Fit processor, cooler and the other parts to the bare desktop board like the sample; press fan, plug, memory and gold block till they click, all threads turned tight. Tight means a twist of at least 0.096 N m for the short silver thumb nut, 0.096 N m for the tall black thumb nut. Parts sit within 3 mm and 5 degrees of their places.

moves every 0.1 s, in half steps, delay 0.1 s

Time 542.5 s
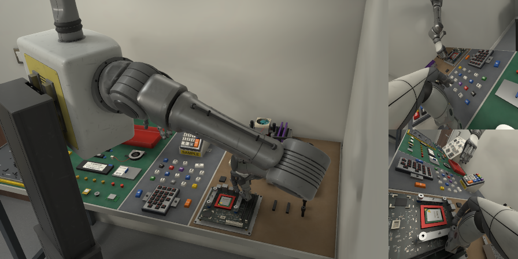C531 R523709494500600502447498585006t517535622i519567624m507547578r489544569e541611399 L444684569500600500424500565104t509510633i525388635m507387635r489387631e346610614

R498494501497400502500
R492492503497384502500i500499499
R492492503500376503500
R494496502498374501500e514520618
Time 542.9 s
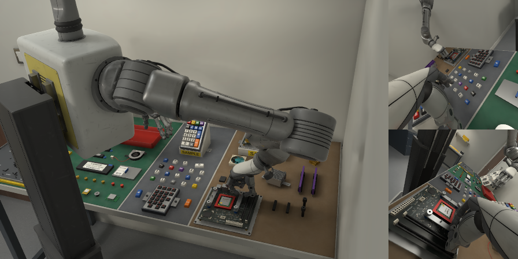C531 R523708494499600501404499528006t517535623i519567624m507547580r489544571e550604419 L444684569500600500424500565104t509510633i525388635m507387635r489387631e346610614

R494496502496374501500
R497496502497374500500
R496498501497374500500e498504610
R496498498497376500500
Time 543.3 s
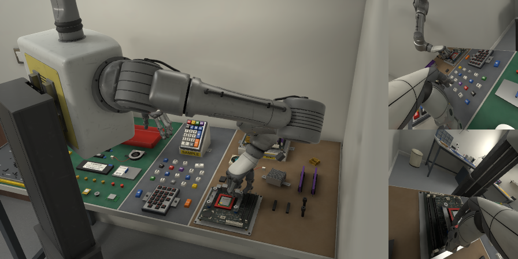C531 R523708494498600500417499445006t517535623i519567623m507547580r489544571e552607440 L444684570500600500424500565104t509510633i525388635m507387635r489387631e346610614

R496496498498376497500
R498498497498376497500e490496579
R499498498499374498500e490484579
R500498497499374498500t500501499i500499500
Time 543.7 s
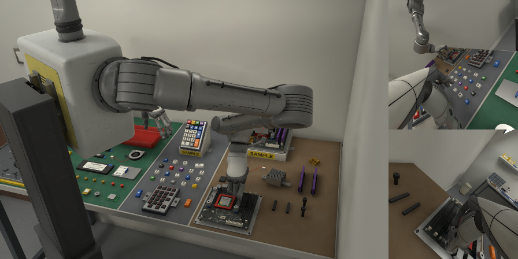C531 R523708494500600499488499401006t517535623i519567623m507547580r489544571e551607457 L444684570500600500424500565104t509510633i525388635m507387635r489387631e346610614

R500498497499374498500i500496500
R498498497499384498500t500501500
R498498497500424497500i500495500
R498498497500468497500t500499500i501495500
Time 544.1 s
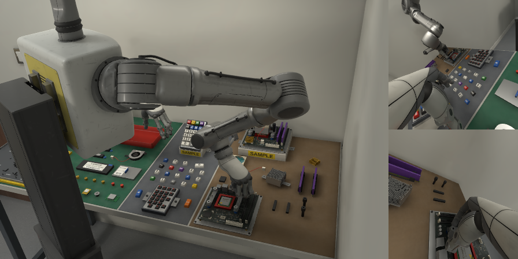C531 R523708494501600498568498427004t517535622i519564624m507547580r489544571e550603467 L443684570501600500424501565104t509510633i525388635m507387635r489387631e346610614

Rt500503499i500497499
Rt501509497i502493496m500500498r500500498
R498498501500508500500t501514495i502488493m500500496r500500497
R500498500500548500500t501514495i502487493r500500497
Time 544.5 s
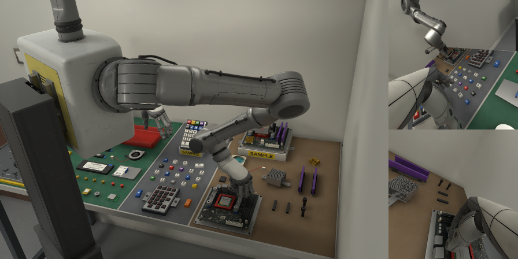C531 R523708494502600498570497428002t517537622i519562623m507547578r489544570e550603467 L444684570500600500424500565104t509510633i525388635m507387635r489387631e346610614

R500498500502592499500t501511496i502489494m500500497r500500497
R500498500500618500500t501512495i503488493m500500497r500500497
R500498500501624502500t501512496m500500497r500500497e507506463
R500498500501626502500t501514496i502487494m500500497r500501497
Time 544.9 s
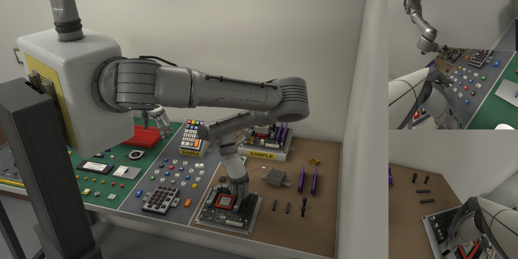C531 R522708494501600498503498400000t518538621i521561623m507547573r489544565e551605462 L444684570501600500424501565104t509510633i525388635m507387635r489387631e346610614

R503498500501626502500t501514496m500500497r500501497
R502498499501626502500t501513495m500500497r500501497
R502498499501624502500t501513495m500500497e508500420
R503498498501626502500t501513495i502487493m500501498r500501498
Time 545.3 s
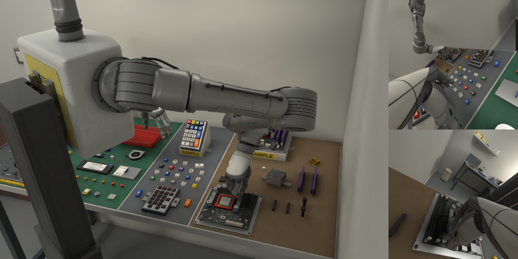C531 R522708495500600499433499426000t518538622i520561623m507547570r489545562e552606452 L444684570501600500424501565104t509510633i525388635m507387635r489387631e346610614

R503498498501626502500t501513495m500501498
R502498496501626502500t501513495r500501499e497490394
R502498496503624500500t501513495
R504498495503624500500t501513495
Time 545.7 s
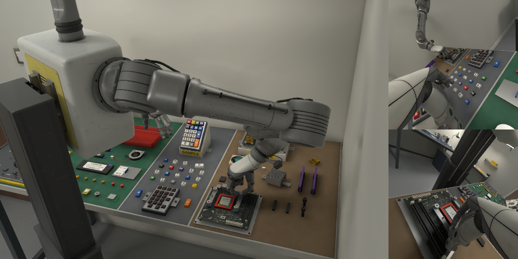C531 R523708495499600499401499514001t518538622i520561623m507548568r489546560e552604427 L444684570501600500424501565104t509510633i525388635m507387635r489387631e346610614

R504500495503624500500t501513495e484478403
R502500493503608500500t501513495e480486415
R499498496503590500500t501512495e463524408
R496498495503580500500t501512496
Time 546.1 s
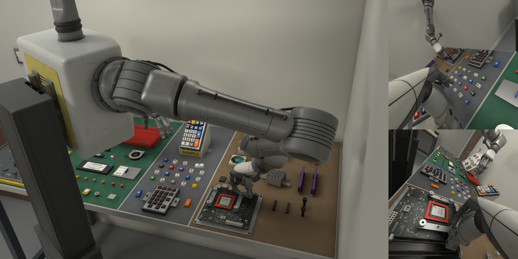C531 R524708495499600500432500574000t518539621i520562623m507548568r489546560e550601414 L443684570501600500424501565104t509510633i525388635m507387635r489387631e346609614

R495498496504580499500t501512496
R495498496504584499500t501513495
R495498496504588499500e367636406
R496498498503600498500
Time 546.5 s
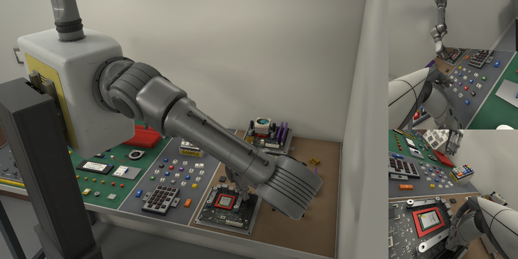C531 R524708495499600501483499598000t518538622i520562623m507548568r489546560e535618393 L444684569500600500424500565104t509510633i525388635m507387635r489387631e346609614

R498498497502616496500
R498498497502626496500
R496498495500628497500
R498498497499626496500e321634593
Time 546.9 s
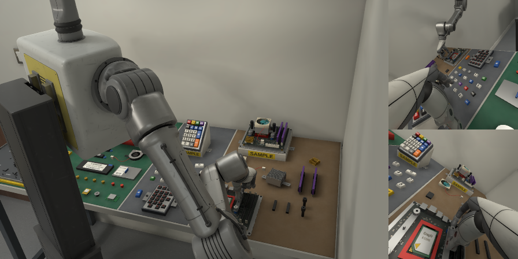C531 R524708494500600502558498581001t518538622i520561623m507548568r489546560e500649384 L444684569500600500424500565104t509510633i525388635m507387635r489387631e346610614

R498498497498626497500
R496498498498626497500e366586649
R496500498499626498500e400562659
R497498500499624498500e433540660
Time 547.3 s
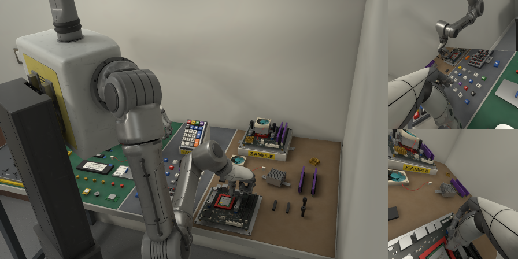C531 R523708494501600501600498508001t518538622i520561623m507548568r489546560e468672406 L444684570501600500424500565104t509510633i525388635m507387635r489387631e346610614

R497498500497614500500t502511496i501490495
R497498500497580500500t501504499i500496499
R497498500497534500500t500501500i500501500
R500498497497470500500t500499500e519498461
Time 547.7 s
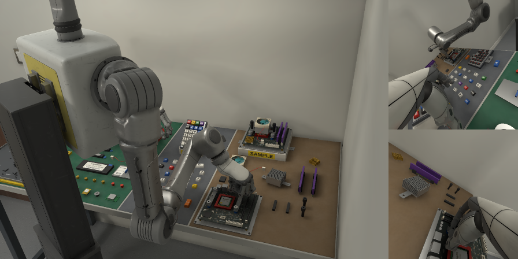C531 R523708494502600500583499444002t518538622i520562624m507548568r489546560e456677434 L444684570501600500424501565104t509510633i525388635m507387635r489387631e346610614

R502498496499414498500
R501500494499384498500t500499499i500500499e570472345
R501500494500376500500t500498500i500502500
R500498497501374502500t500498500e615430345
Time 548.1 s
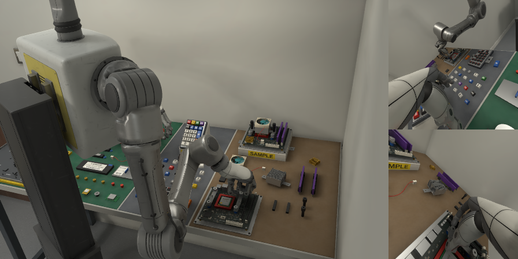C531 R523708494503600499600497500004t517535622i520564623m507548568r489546560e463675417 L443684569501600500424501565104t509510633i525388635m507387635r489387631e346610614

R500498500501374502500i500501500
R500498500501374502500t500500501i499502500m500499505r500498504e658384380
R500498500502374503500t500501500m500499506r500499506
R500496500502374503500i499501500m499500508r500499507
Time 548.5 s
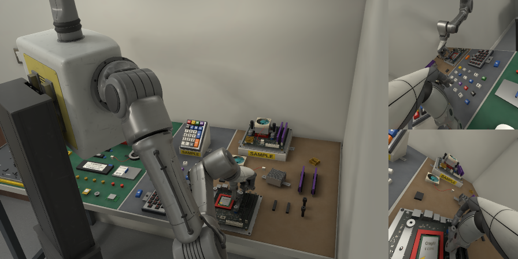C531 R523709494503600500564498577006t517534622i519566624m507547571r489545563e489658390 L444684570501600500424501565104t509510633i525388635m507387635r489387631e346610614

R497496500504376505500m499500507r500499506
R502498496502388503500m500500505
R505496496501402504500t500499500m500500502e641362561
R503496498501408504500e618380585
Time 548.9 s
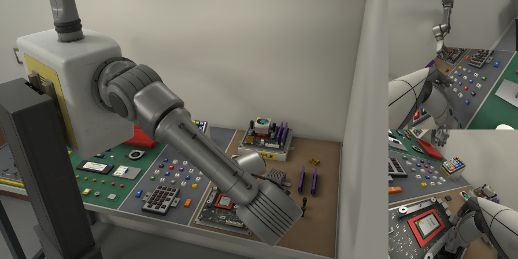C531 R523709495502600501487499599006t517535622i519567624m507547579r489544570e525628387 L444684570500600500424500565104t509510633i525388635m507387635r489387631e346610614

R499494498501410504500m500500501r500500501e605390604
R502494499498412501500
R500494500498406501500
R496494501498390501500i499500500m500500501r500500501
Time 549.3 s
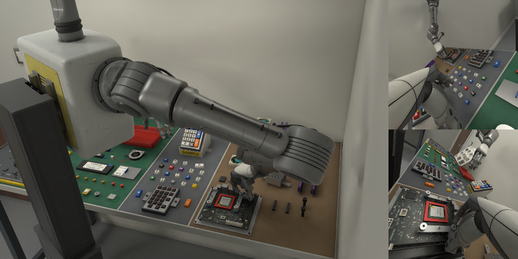C531 R524709494501600502431499573007t517534622i519567624m507547579r489544571e545607405 L444684570500600500424500565104t509510633i525388635m507387635r489387631e346610614

R494494502498378504500
R494494502497374502500
R494496502497374502500
R494498499496374501500e508512620
